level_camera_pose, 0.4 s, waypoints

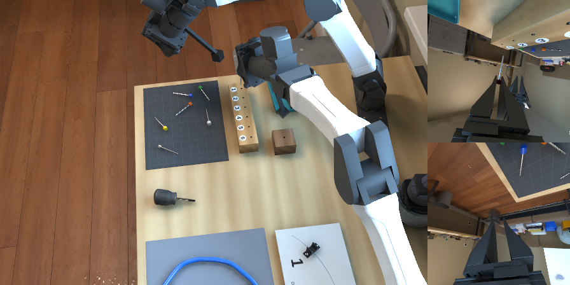R -160 934 958, -52 80 30, -28 17 -94, 18. L 19 940 883, -52 43 74, -82 -2 -57, 9. Camera 1045, -4 81 58, 100 5 0
R460733490448580530472517406018 L505735471448543574418498443009

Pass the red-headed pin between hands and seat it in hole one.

R459733492447578533466517407018 L504737472448543574418498443004
